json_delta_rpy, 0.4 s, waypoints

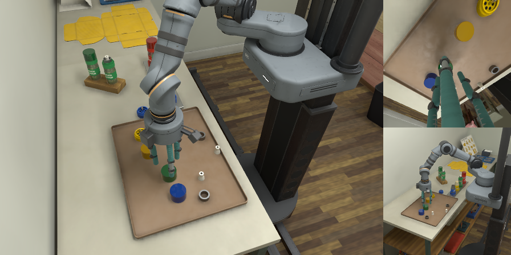R 492 186 66, 0 -1 -100, 1 -100 1, 61. Base. Camera 588 718 766, -21 -67 -71, -95 31 0

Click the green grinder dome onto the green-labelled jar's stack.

{"arm": {"position": {"x": 1.8, "y": 5.7, "z": -6.0}, "rotation": {"roll": 0.3, "pitch": -0.3, "yaw": -0.5}}, "base": {"forward": 0.0, "left": -0.5, "turn_left": 0.0}}
